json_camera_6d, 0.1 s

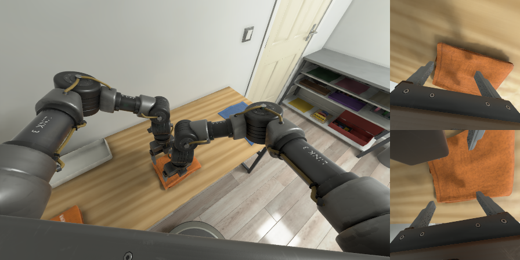R -91 201 656, -22 58 78, 80 -35 49, 98. L -155 137 710, -8 74 66, 80 -35 49, 98. Base. Head 5 50. Camera 706, 0 -64 -77
{"right": {"position": [-0.091, 0.201, 0.656], "rotation": [-0.563, -0.731, 0.385, 0.796, -0.354, 0.492], "gripper": 0.098}, "left": {"position": [-0.155, 0.137, 0.710], "rotation": [-0.599, -0.568, 0.564, 0.797, -0.351, 0.492], "gripper": 0.098}, "base": [0.000, 0.000, 0.000], "head": [0.086, 0.874]}

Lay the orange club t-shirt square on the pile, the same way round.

{"right": {"position": [-0.088, 0.199, 0.650], "rotation": [-0.561, -0.731, 0.389, 0.794, -0.341, 0.503], "gripper": 0.098}, "left": {"position": [-0.151, 0.135, 0.704], "rotation": [-0.600, -0.566, 0.565, 0.795, -0.338, 0.504], "gripper": 0.098}, "base": [0.000, 0.000, 0.000], "head": [0.087, 0.873]}
